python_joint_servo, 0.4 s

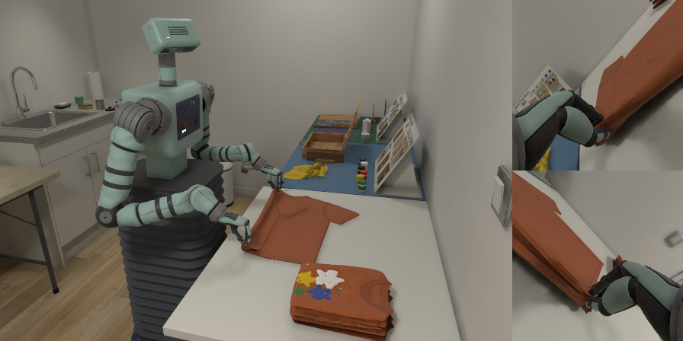R joints -17 18 -16 129 10 -65 42, 354 -221 42, 26 0 -97, 97 -1 26, 0, tips 13 29 105, 18 41 105, 2 41 105. L joints -14 21 -19 128 10 -66 46, 359 216 41, 26 0 -97, -97 0 -26, 0, tips 13 -28 105, 18 -41 105, 4 -38 106. Torso joints 307. Base. Camera 707 -1239 690, -27 90 -35, 96 28 -3
right.servo_j([-0.292, 0.313, -0.282, 2.249, 0.182, -1.130, 0.730])
right.gripper.move(0.000)
right.move_thumb(0.013, 0.029, 0.105)
right.move_index(0.018, 0.041, 0.105)
right.move_middle(0.002, 0.041, 0.105)
left.servo_j([-0.253, 0.368, -0.329, 2.240, 0.168, -1.158, 0.809])
left.gripper.move(0.000)
left.move_thumb(0.013, -0.028, 0.105)
left.move_index(0.018, -0.041, 0.105)
left.move_middle(0.004, -0.038, 0.106)
torso.move(0.307)
base.move(0.000, 0.000, 0.000)

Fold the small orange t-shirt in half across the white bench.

right.servo_j([-0.340, 0.317, -0.296, 2.247, 0.140, -1.072, 0.727])
right.move_thumb(0.017, 0.060, 0.089)
right.move_index(0.015, 0.021, 0.094)
right.move_middle(0.004, 0.032, 0.100)
left.servo_j([-0.298, 0.370, -0.343, 2.243, 0.126, -1.112, 0.809])
left.move_thumb(0.016, -0.058, 0.090)
left.move_index(0.015, -0.021, 0.094)
left.move_middle(0.005, -0.028, 0.099)
